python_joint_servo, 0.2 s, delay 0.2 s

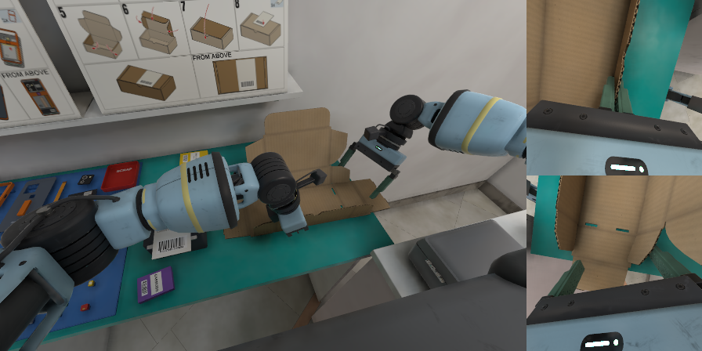R joints 111 59 -101 76 122 -77 -102, 513 -362 39, -18 47 -86, 93 37 1, 110. L joints 97 -1 -87 85 72 -70 -6, 427 -162 22, -1 -36 -93, -100 2 0, 3. Torso joints 401. Base. Head -13 49. Camera 192 -17 503, 64 -15 -75, -22 -97 0
right.servo_j([1.933, 1.027, -1.758, 1.331, 2.126, -1.349, -1.783])
right.gripper.move(0.110)
left.servo_j([1.694, -0.015, -1.526, 1.492, 1.252, -1.225, -0.103])
left.gripper.move(0.003)
torso.move(0.401)
base.move(0.000, 0.000, 0.000)
head.move(-0.225, 0.850)

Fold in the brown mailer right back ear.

right.servo_j([1.918, 1.218, -1.746, 1.658, 2.052, -1.171, -1.471])
right.gripper.move(0.096)
left.servo_j([1.689, -0.016, -1.527, 1.482, 1.256, -1.224, -0.105])
left.gripper.move(0.000)
